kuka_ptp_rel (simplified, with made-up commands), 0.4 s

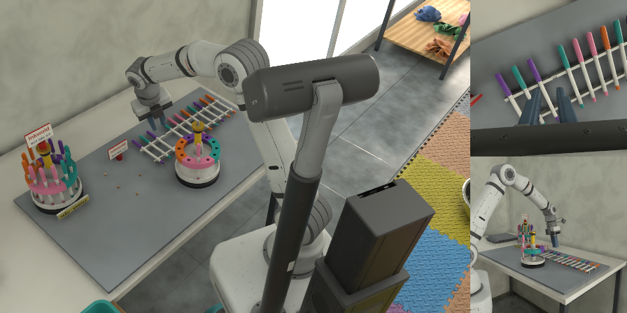R joints -26 28 96 -16 55 29, 584 200 92, 13 -19 -97, 10 -97 20, 22. Torso joints 341. Base. Camera -465 499 1033, 62 -35 -70, -43 -90 6

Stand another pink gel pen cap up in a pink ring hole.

PTP_REL {A1 7.23, A2 10.33, A3 -15.62, A4 8.46, A5 13.87, A6 -21.96}
